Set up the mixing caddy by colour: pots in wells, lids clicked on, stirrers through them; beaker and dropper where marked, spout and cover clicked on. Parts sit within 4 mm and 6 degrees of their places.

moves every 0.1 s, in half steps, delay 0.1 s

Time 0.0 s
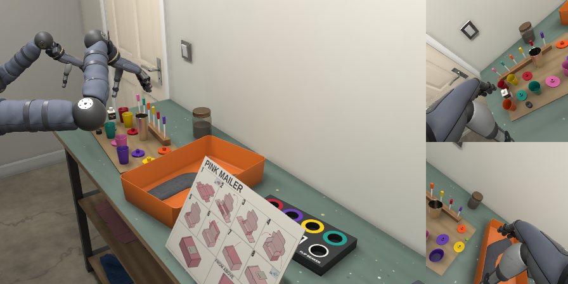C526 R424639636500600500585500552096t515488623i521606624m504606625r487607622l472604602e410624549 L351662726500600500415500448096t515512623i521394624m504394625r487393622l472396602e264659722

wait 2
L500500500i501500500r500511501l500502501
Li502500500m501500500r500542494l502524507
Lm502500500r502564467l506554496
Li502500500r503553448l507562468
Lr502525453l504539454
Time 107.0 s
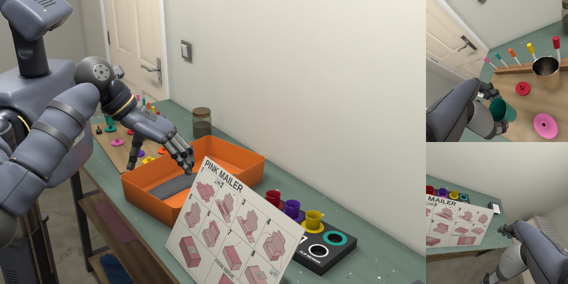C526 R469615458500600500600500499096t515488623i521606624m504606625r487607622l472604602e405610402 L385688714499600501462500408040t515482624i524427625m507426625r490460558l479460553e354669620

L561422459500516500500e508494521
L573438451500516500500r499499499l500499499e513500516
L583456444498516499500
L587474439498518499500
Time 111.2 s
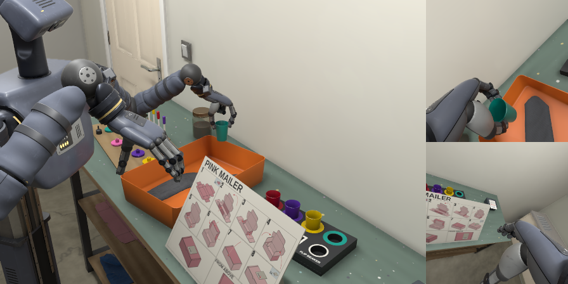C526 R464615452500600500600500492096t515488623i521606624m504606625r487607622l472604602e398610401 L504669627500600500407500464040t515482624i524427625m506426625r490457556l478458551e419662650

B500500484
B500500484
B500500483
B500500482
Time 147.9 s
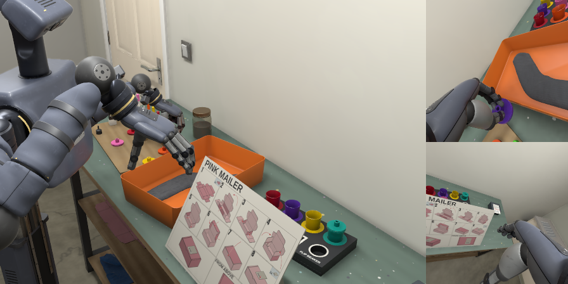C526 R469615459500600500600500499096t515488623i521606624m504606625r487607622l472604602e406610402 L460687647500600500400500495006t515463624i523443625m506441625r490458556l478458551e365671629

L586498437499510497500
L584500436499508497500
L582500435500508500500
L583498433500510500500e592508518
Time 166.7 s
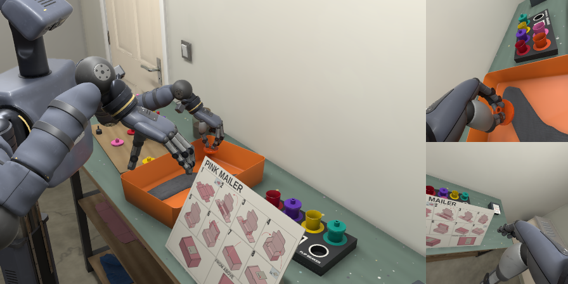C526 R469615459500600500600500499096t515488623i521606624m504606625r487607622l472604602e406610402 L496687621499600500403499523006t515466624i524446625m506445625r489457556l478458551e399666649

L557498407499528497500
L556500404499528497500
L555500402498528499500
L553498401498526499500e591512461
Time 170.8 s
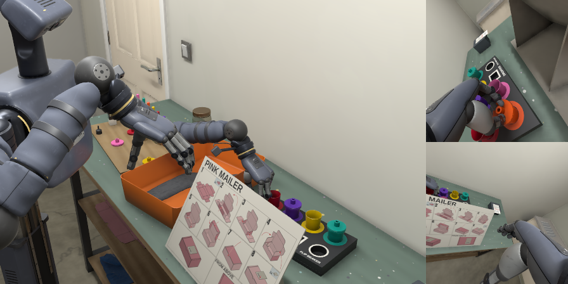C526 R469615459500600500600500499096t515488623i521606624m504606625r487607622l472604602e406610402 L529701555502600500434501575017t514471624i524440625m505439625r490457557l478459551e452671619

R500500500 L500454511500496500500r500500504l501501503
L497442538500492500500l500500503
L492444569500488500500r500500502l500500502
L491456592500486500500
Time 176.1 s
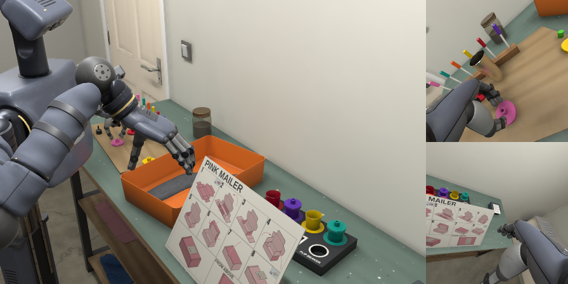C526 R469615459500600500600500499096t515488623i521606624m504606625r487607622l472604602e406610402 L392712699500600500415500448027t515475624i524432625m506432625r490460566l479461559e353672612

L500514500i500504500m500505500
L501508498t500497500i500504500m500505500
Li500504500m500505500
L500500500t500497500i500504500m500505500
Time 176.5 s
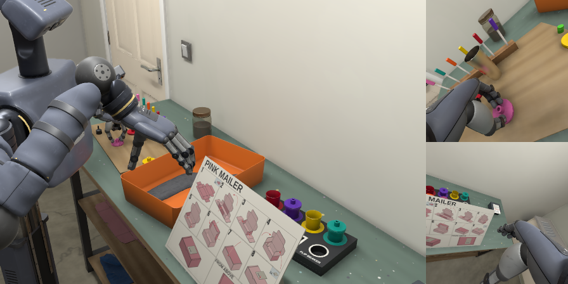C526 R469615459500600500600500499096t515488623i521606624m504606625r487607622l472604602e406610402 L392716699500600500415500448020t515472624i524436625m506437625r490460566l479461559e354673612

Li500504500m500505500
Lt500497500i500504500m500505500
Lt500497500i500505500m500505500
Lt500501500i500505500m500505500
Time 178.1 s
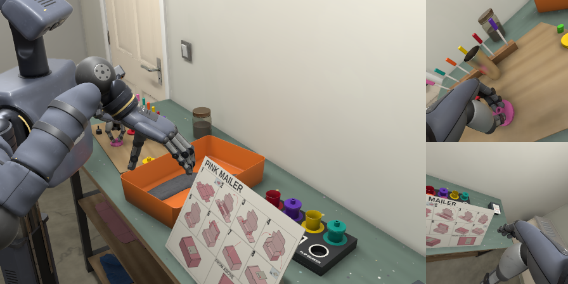C526 R469615459500600500600500499096t515488623i521606624m504606625r487607622l472604602e406610402 L392716699500600500415500448007t516468624i524446625m506447625r490460560l479460554e354673612

L500448500i499504499r500499497l500499498
L503424499500502500500
L510406498500506500500
L528402495500508500500r500499499l500499499e487474529
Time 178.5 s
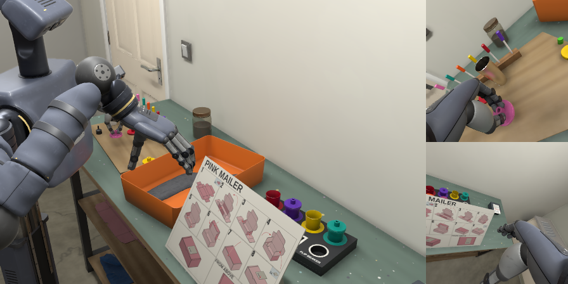C526 R469615459500600500600500499096t515488623i521606624m504606625r487607622l472604602e406610402 L393703698500600500414500449007t516468624i524446625m506446625r490459557l478459552e351670613

L550410491500510500500e498480536
L572430485498512499500t500489497i499505498m500507497r500498499l500499499e508486538
L587448481498512499500t500491497i499504498m500506497
L597466476500512500500t500491498
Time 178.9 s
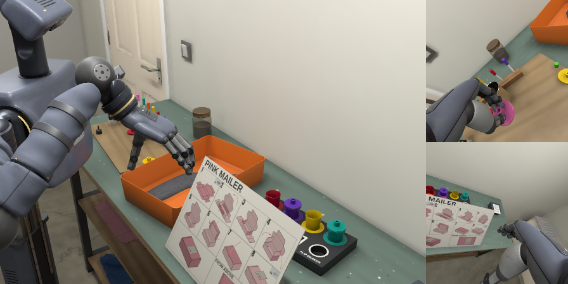C526 R469615458500600500600500499096t515488623i521606624m504606625r487607622l472604602e406610402 L405686696500600500410500456007t516468624i524446625m506447625r490458556l478458551e350665620

L601480472500512500500i499503499
L603492468500512500500
L601498467500512500500
L600500465500512500500
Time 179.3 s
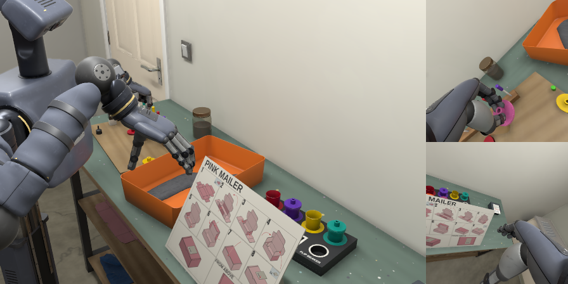C526 R469615459500600500600500499096t515488623i521606624m504606625r487607622l472604602e406610402 L427682690500600500407500464007t516469624i524446625m507447625r490457556l478458551e356665628

L600500460500512500500
L600500456499514497500e551514528
L598498455499514497500e554512527
L595498451500512500500e553508529
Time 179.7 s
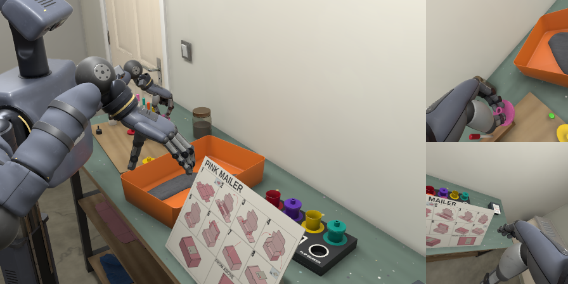C526 R469615459500600500600500499096t515488623i521606624m504606625r487607622l472604602e406610402 L449682681500600500404500474007t516469624i524446625m507447625r490457556l478458551e365667635

L592500448500514500500
L592500443501514498500
L591498441501514498500
L588500437500514500500
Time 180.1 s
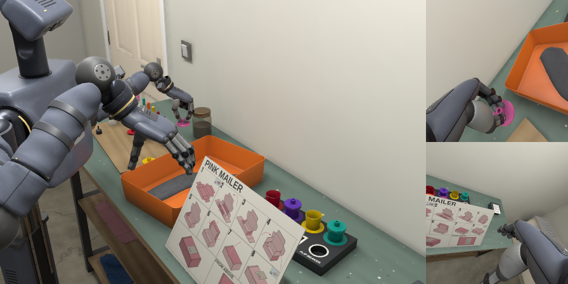C526 R469615459500600500600500499096t515488623i521606624m504606625r487607622l472604602e406610402 L469682669500600500401500483007t516469624i524446625m507447625r490457556l478458551e377668642

L584500436498514499500t500488496i499504498m499507496
L581500432498514499500t500487496i499505498
L580500430500514500500t501486496m499508496
L577498426501514498500
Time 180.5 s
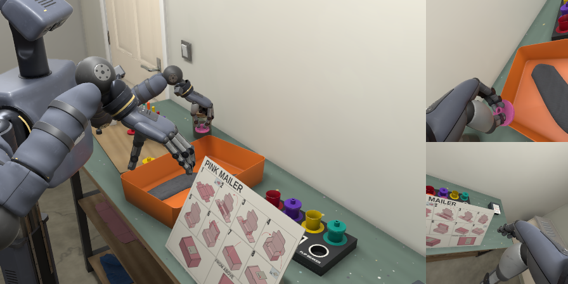C526 R469615459500600500600500499096t515488623i521606624m504606625r487607622l472604602e406610402 L488682655499600500400499494006t516468624i524446625m506447625r490457556l478458551e391667647

L573498420499514497500t500487496
L570498419499514497500
L568500418500514500500
L565500415500514500500
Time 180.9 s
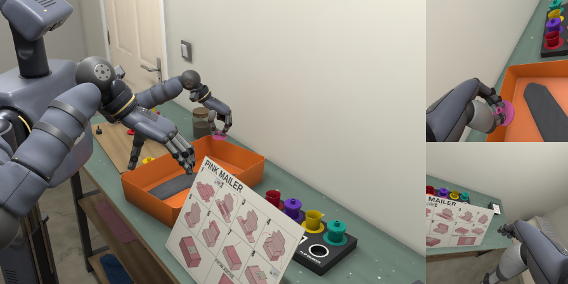C526 R469615459500600500600500499096t515488623i521606624m504606625r487607622l472604602e406610402 L504682638500600500400500505006t516468624i524446625m506447625r490457556l478458551e406665651

L562498411498514499500
L556498409499514497500
L553500407499514497500
L550500404498514499500
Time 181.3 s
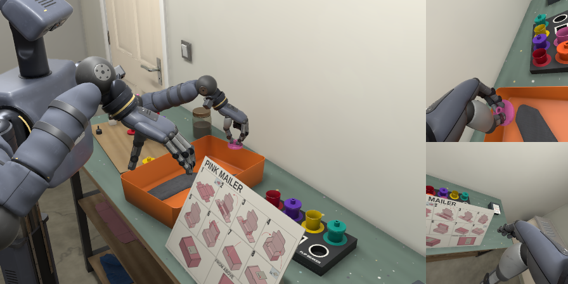C526 R469615459500600500600500499096t515488623i521606624m504606625r487607622l472604602e406610402 L517682618500600501401500515006t516468624i524446625m506447625r490457556l478458551e422661651

L549498401498514499500e574514453
L545498400498514499500
L541500398498514499500t500490497i499504499
L537502398499514497500t500491497i499503499m499507496
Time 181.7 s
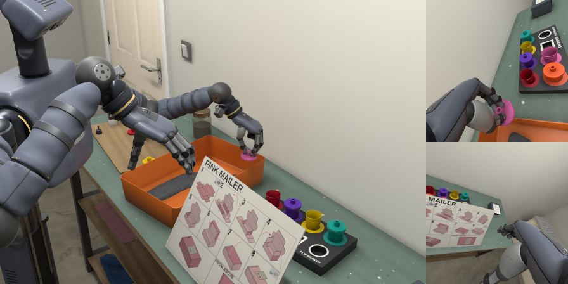C526 R469615459500600500600500499096t515488623i521606624m504606625r487607622l472604602e406610402 L528682597499600500403499526006t516468624i524446625m506447625r490457556l478458551e439663642

L533504397499512497500t500490497i499504499m499508496
L531506398500512500500t500488496i499505498
L529508397500512500500t499491498i499503499m500506497
L527510396498512499500
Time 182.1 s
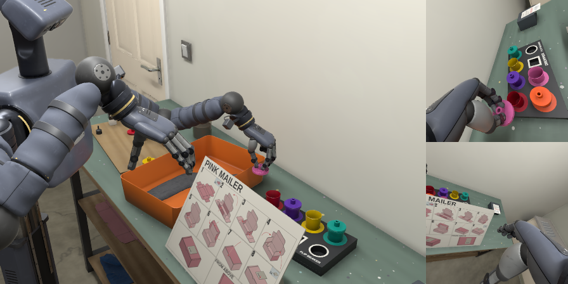C526 R469615459500600500600500499096t515488623i521606624m504606625r487607622l472604602e406610402 L535683575500600501406499535006t516468624i524446625m505447625r490457556l478458551e452666628

L523514397498512499500
L519522399500512500500t500490497
L515528404501510498500t500489497i499504499m500507497
L510534420499508497500t500490497i500503499m500506497
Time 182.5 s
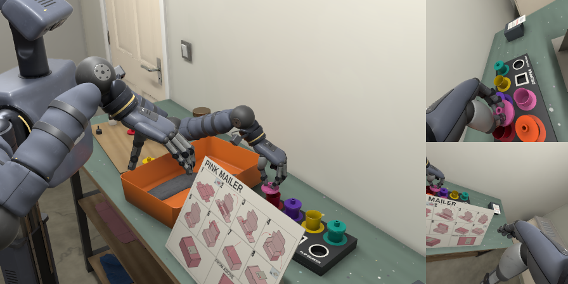C526 R469615458500600500600500499096t515488623i521606624m504606625r487607622l472604602e406610402 L540687552499600501410499543007t515468624i523446625m506447625r490457556l478458551e460667612

L508540440498506499500t500489496i499504498m500507496
L504538465498506499500t500488496m499508496
L503532484t499491498i499502499m499506497
L501518494
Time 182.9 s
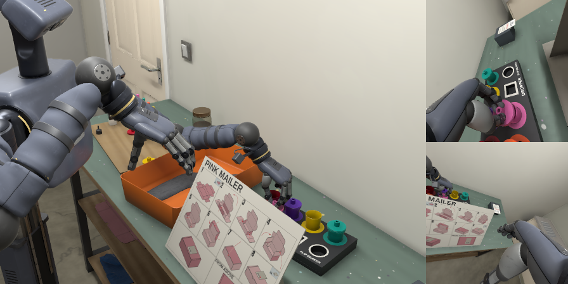C526 R469615458500600500600500499096t515488623i521606624m504606625r487607622l472604602e406610402 L542695541500600500412500548006t516468624i523446625m506447625r490457556l478458551e462669602

L500506500m500506497
hold
hold
L501502498502500501500t500489497i499504499m500507497
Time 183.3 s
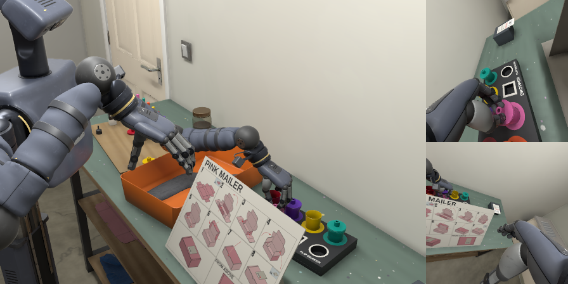C526 R469615458500600500600500499096t515488623i521606624m504606625r487607622l472604602e406610402 L542697540500600500412500548007t515468624i523446625m506447625r490457556l478458551e462669602

L503506499t500487495i499505498m500508495
L503510499t500486495
L500514500t500485495i499507498m499510495
L498516499i499506498
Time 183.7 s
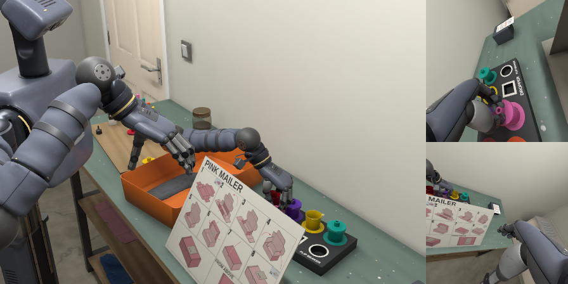C526 R469615458500600500600500499096t515488623i521606624m504606625r487607622l472604602e406610402 L543699540500600501412499548006t515468624i523446625m506447625r490457556l478458551e462669601

L500514500
L500514500
L498516499
L497522501501500503500t500483495i499506498m501510495
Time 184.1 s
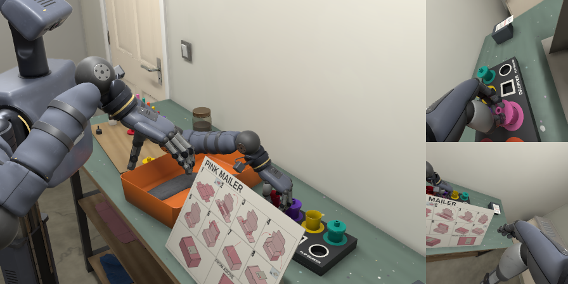C526 R469615459500600500600500499096t515488623i521606624m504606625r487607622l472604602e406610402 L543701540500600500412500548005t515468624i524447625m505448625r490457556l478458551e461670601

L499528502t501481494i498507498m501511495
L499532502t501479493i498508497m500512494
L498538499t501478492i497509496m499510495
L496540498
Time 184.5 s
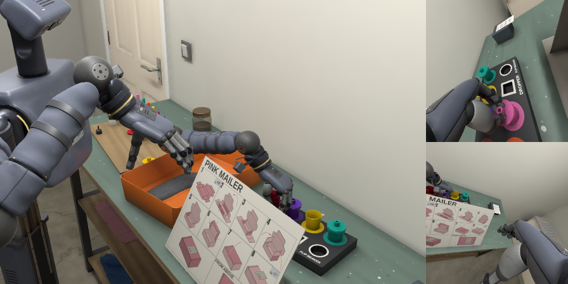C526 R468615459501600500600499499096t515488623i521606624m504606625r487607622l472604602e406610402 L543701540501600500412501547006t516468624i524447625m507448625r490457556l478458551e461670601

hold
hold
L496518500t500483495i498507497m499508496
L496502500t500494499i499502499m499503499
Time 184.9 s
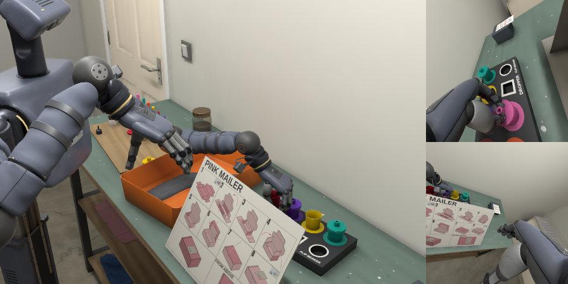C526 R468615459501600500600499499096t515488623i521606624m504606625r487607622l472604602e406610402 L543701540500600500412500548006t517468624i524447625m507448625r490457556l478458551e461670600

L496498498t500501500i500499500m500499500
Lt500502500i500498500m500498500
Lt500503500i500497500m501496500
L499500502t500504500i500496500m500496500
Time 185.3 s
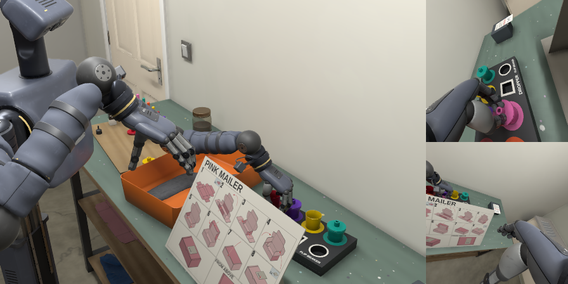C526 R469615458500600500600500499096t515488623i521606624m504606625r487607622l472604602e406610402 L542701540499600501412499548010t516470624i524445625m507446625r490457556l478458551e462670601

L501500503t499508500i501487500m500485500r500500503l501502502
Lt499504500i501485500m500483500r500501504l501503504
L500498500t499500500i500490500m499488500r500502507l500501504
L500480504500498500500i499497500m499498500r500501504l500501503
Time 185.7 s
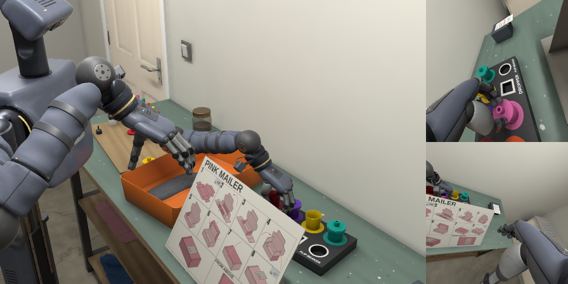C526 R470615458500600500600500499096t515488623i521606624m504606625r487607622l472604602e406610402 L542701540499600501412499548030t516476624i524432625m507431625r490458559l479460554e461670601

L501458513500494500500i499502500r499499504
L505454544500486500500i500502500m500503500r500500502l500500502
L508462577500480500500r500500502
L509476600500476500500l501500502
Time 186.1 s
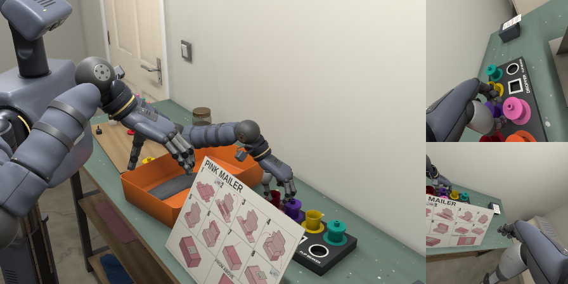C526 R469615458500600500600500499096t515488623i521606624m504606625r487607622l472604602e406610402 L543693547499600501409499541027t515474624i524432625m506432625r490459564l478461556e462668603

L507486610500472500500r500501501l501500502
L503494610500470500500r500501501
L499498608500470500500r500501501l500500502
L495500609500468500500
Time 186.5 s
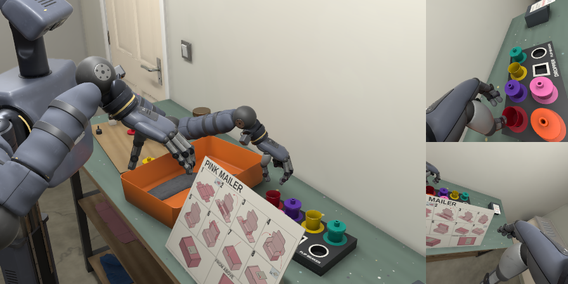C526 R469615459500600500600500499096t515488623i521606624m504606625r487607622l472604602e406610402 L544690570499600500402499521027t515474624i524432625m506432625r490460565l479460558e458668615

L490500609500468500500
L486500609500468500500
L481500610502466501500
L474500606502466501500
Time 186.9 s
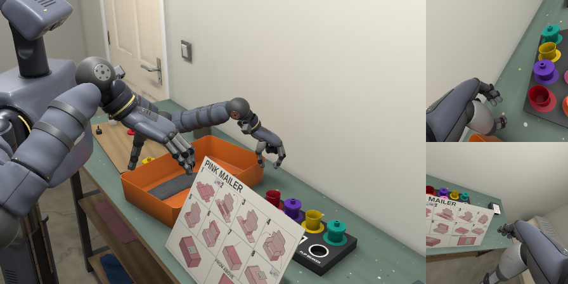C526 R469615459500600500600500499096t515488623i521606624m504606625r487607622l472604602e406610402 L542690594499600499400499496027t515474624i524432625m506432625r490460566l479461560e451667627

L467500603500466500500
L459500600500466500500
L451500599502464501500
L443500593502464501500
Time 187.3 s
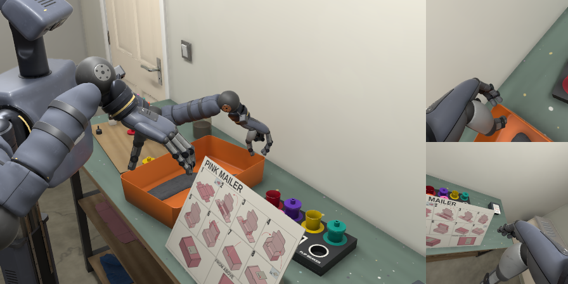C526 R469615458500600500600500499096t515488623i521606624m504606625r487607622l472604602e406610402 L534690617499600499404499470027t515474624i524432625m506432625r490460566l479461560e441667637

L436500588500464500500
L428500582500464500500
L420500575502464501500
L413502567502464501500
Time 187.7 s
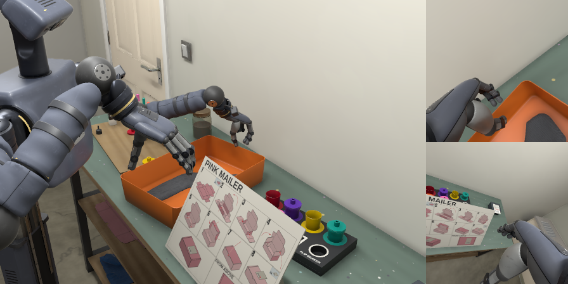C526 R469615459500600500600500499096t515488623i521606624m504606625r487607622l472604602e406610402 L519690636500600499416500446027t515474624i524432625m506432625r490460566l479461560e427666645

L407502560501464503500
L402502552501464503500
L400502544500464500500e422514495
L395502536500464500500e420514490
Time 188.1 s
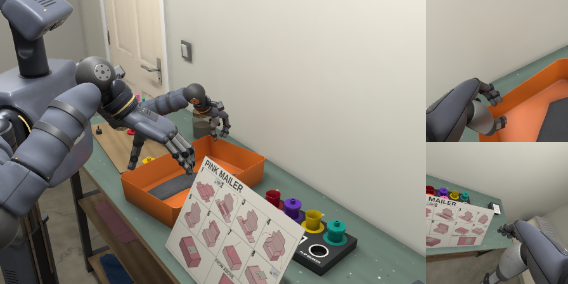C526 R469615459500600500600500499096t515488623i521606624m504606625r487607622l472604602e406610402 L499690648500600500434500425027t515474624i524432625m506432625r490460566l479461560e410669646

L392502528501466503500e421514481
L392502523501466503500e422514473
L392502519499466502500e421514466
L389504511499466502500e419510461
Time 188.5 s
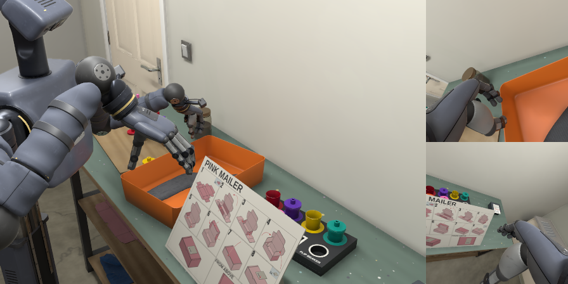C526 R469615459500600500600500499096t515488623i521606624m504606625r487607622l472604602e406610402 L476690655501600500456501410027t515474624i524432625m506432625r490460566l479461560e392672643

L388504507499468502500e416506457
L390508503499470502500e415504450
L390516498499470502500e412500441
L395530496499470502500e413496430
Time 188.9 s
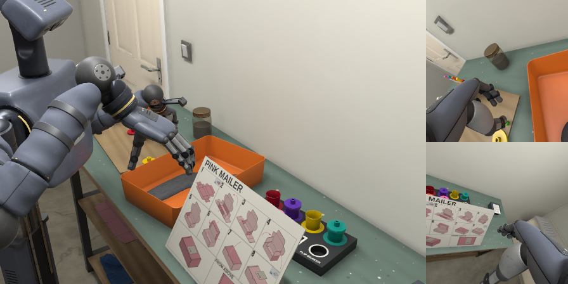C526 R469615459500600500600500499096t515488623i521606624m504606625r487607622l472604602e406610402 L452691656501600500478500402027t515474624i524432625m506432625r490460566l479461560e373674633

L407544495499472502500e418492423
L430556496502476501500e439494430
R500500500 L456564496502482501500
L479556498499488502500
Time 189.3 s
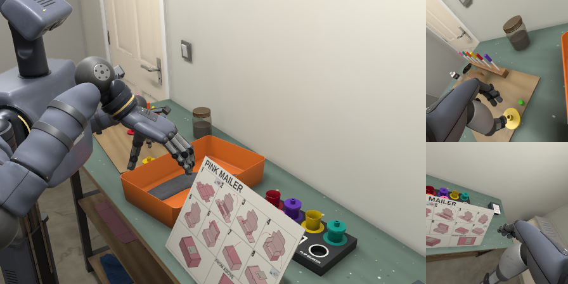C526 R469615458500600500600500499096t515488623i521606624m504606625r487607622l472604602e406610402 L433701655500600501498501400027t515474624i524432625m506432625r490460566l479461560e356672617

L494544499499492502500
L500526500
hold
hold
